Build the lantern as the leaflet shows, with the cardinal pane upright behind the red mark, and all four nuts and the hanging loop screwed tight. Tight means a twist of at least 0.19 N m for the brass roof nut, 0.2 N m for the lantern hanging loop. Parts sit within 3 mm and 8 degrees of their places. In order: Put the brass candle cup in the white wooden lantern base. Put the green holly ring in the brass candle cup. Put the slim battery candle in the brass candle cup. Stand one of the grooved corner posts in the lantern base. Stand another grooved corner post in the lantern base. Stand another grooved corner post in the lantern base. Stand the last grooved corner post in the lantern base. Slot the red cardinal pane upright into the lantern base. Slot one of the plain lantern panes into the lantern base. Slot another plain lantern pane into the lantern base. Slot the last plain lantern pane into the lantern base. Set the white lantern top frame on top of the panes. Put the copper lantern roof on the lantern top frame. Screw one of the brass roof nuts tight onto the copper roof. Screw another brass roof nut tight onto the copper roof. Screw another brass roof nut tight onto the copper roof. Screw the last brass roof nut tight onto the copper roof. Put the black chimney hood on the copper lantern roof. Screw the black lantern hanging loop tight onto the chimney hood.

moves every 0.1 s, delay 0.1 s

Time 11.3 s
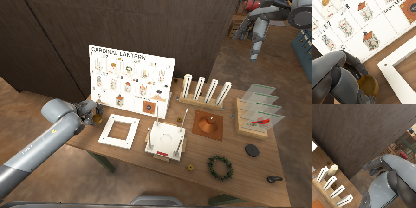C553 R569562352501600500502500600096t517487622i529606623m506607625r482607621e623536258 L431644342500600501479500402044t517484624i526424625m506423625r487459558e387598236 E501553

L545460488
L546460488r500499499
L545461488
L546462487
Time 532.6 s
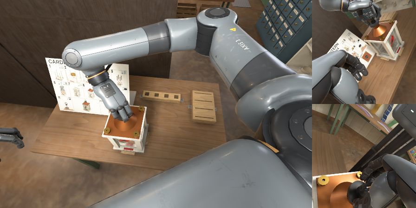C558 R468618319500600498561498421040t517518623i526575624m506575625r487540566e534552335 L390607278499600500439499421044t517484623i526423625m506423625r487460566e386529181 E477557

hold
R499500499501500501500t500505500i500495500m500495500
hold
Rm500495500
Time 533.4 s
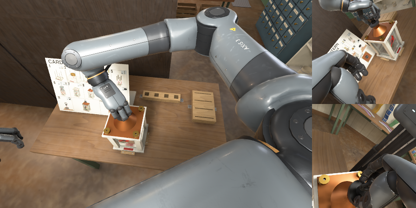C558 R467618318499600499561500421026t517525624i525568625m506567625r487540566e534552334 L390607278499600500439499421044t517484623i526423625m506423625r487460566e386529181 E477557

R500500500500505500500t500504500i500496500m500495500
R500500500500510500500t500504500i500496500m500497500
R500500500500519500500t500499500i500495500m500500499e514497502
R501500500500534500500t500501500i500499500m500498499
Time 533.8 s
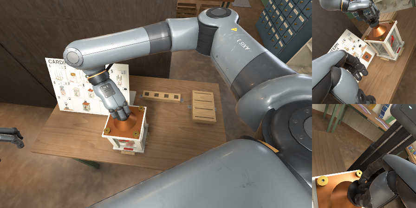C558 R467618318500600499551500414019t517528624i525564625m506563625r487540566e537552335 L390607278499600500439499421044t517484623i526423625m506423625r487460566e386529181 E477557

R501500500500546500500t501507498i500498499m500495498r500500499
R501500500500552501500t502514497i500495498m500492498r500500497e546495500
R501500500500554501500t502516496i499493498m500490497
R501500500500554501500r500500497
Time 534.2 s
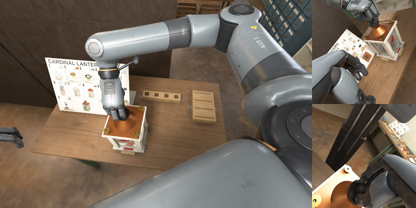C558 R467617318499600501484500401017t516530623i525563624m506563625r487540565e555549335 L390606278499600500439499421044t517484623i526423625m506423625r487460566e386529181 E477557

R500500500500553501500m500490496r500500497e544485491
R500500501500549500500
R501501501500545500500r500500497
R501501501500541501500r500500497
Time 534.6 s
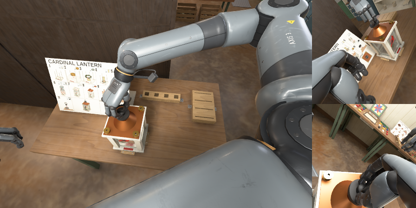C558 R467618319500600501416501446016t516530623i525562624m506563625r487540561e570543331 L390607279499600500439500421044t517484623i526423625m506423625r487460566e386529181 E477557

R500500501500538501500e523502491
R500500501500537501500r500501498 Le500501500
R501500501500539500500
R500501501500543500500
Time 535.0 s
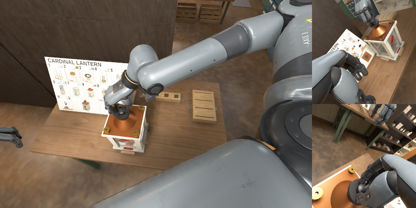C558 R467618318500600500400500492016t517530623i525563625m506563625r487541558e578547328 L390606279499600500439500421044t517484623i526423625m506423625r487460566e386529181 E477557

R500500501501548501500r500501499
R500500501501551501500
R500500502501553500500
R500500502501555500500
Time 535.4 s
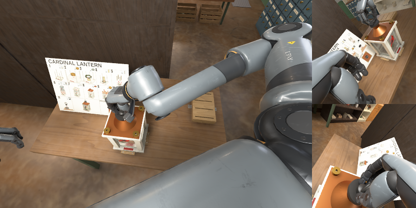C558 R467618318500600500420500559016t517530623i525563625m506563625r487542557e573563329 L390607279499600500439499421044t517484623i526423625m506423625r487460566e386529181 E477557

R501500503501552500500e453532505
R501500502501544499500
R501500502501533499500
R501500502501517499500
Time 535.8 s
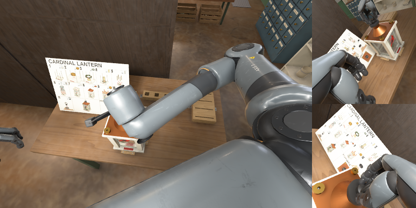C558 R468618318500600500478500598016t517530624i525562625m506562624r487542557e556575330 L390607279499600500439500421044t517484623i526423625m506423625r487460566e387529181 E477557

hold
hold
R502500502500500500500
Rt501510497i500496498m500495498
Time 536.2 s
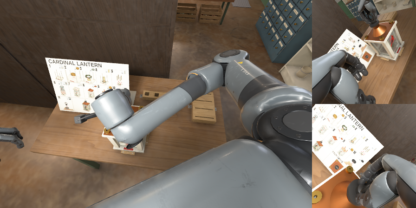C558 R467618319500600500487500599016t516529624i525562625m506561624r487542557e554576329 L390607279499600500439500421044t517484623i526423625m506423625r487460566e386529181 E477557

R502499502500499500500t500502500i500499500m500499500
R502498502500498500500t500499500i500501500m500501500
R501498501500496500500t500499500i500502500m500502500
R501498501501491500500t500499500i500502500m500503500
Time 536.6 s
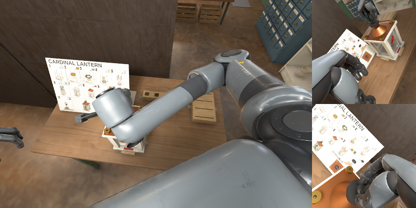C558 R467618319500600500485500599020t517526624i525563625m506562625r487542557e555576329 L390607278499600500439499421044t517484623i526423625m506423625r487460566e386529181 E477557

R501498500501480500500t499499499i500503500m500503500e519484503
R500499500500468500500t500495499i501507500m500508500r500499502
R501500499499457500500t500490499i501510500m500511500r500499505
R501500499499450500500t500491500r500499505e545469494
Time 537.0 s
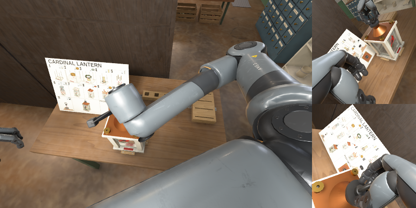C558 R467618319501600501445500583032t517522623i526570624m506570625r487541559e567568329 L390607278499600500439500421044t517484623i526423625m506423625r487460566e386529181 E477557

R501500499500448500500t500496500r500499506
R501499499500448501500r500499505
R501499498499450501500t500502500
R500499499499453501500r500500502e504460502
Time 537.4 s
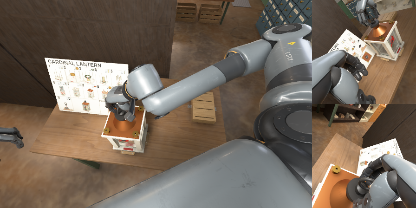C558 R468618318501600501403501522041t517518623i526575625m506575625r487540566e578554327 L390607278499600500439499421044t517484623i526423625m506423625r487460566e386529181 E477557

R499499501499457501500
R499498502499460501500
R500498501499461501500e482485507
R500498500500460501500e483509508 Le500497501
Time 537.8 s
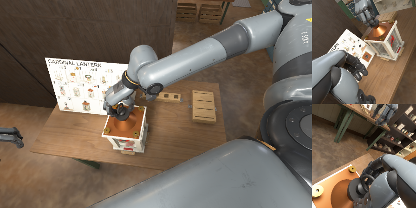C558 R468618319500600501407501462040t517519623i526575625m506575625r487540566e574542330 L390607278499600500439499421044t517484623i526423625m506423625r487460566e386529181 E477557

R499499498499458501500
R499499498499454500500
R499498500499450500500
R498499500499448500500
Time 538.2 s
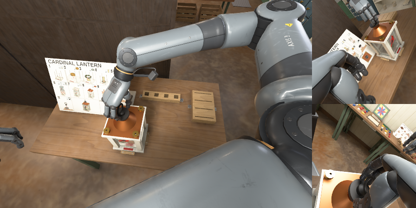C558 R468617319500600501451500413040t517519623i526575625m506575625r487540566e561549333 L390607278499600500439499421044t517484623i526423625m506423625r487460566e386528181 E477557

R498499499499448500500e455510506
R499499499500448500500 Le500502499
R499500500500448500500e452497501
R499501500500453500500e458493499
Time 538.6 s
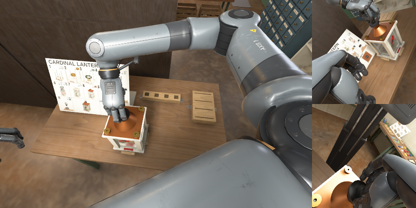C558 R468617318499600499526500403040t517519623i526575625m506575625r487540566e543552335 L390607278499600500439499421044t517484623i526423625m506423625r487460566e386529181 E477557

R499501500500461500500
R500502499500475500500
R500500500500489500500
hold
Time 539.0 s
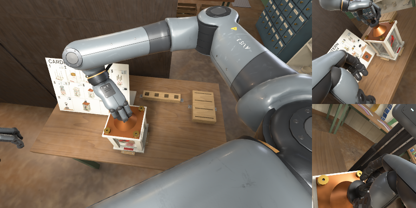C558 R467618318499600499561499421040t517519623i526575625m506575625r487540566e534551335 L390607278499600500439499421044t517484623i526423625m506423625r487460566e387529181 E477557

hold
R500501500t500501500i500499500m500499500
R500501500t500505500i500495500m500495500
hold
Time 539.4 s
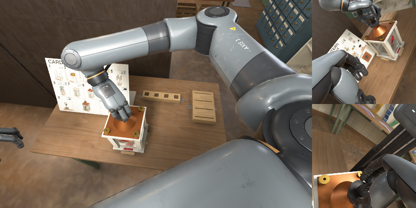C558 R467618318499600499561500421035t517521623i526572625m506573625r487540566e534552335 L390607278499600500439499421044t517484623i526423625m506423625r487460566e386529181 E477557

Ri500495500m500495500
R501500500500501500500t500504500i500495500m500495500
R501500500500502500500i500496500m500495500
R500500500500503500500t500501500i500495500m500495500
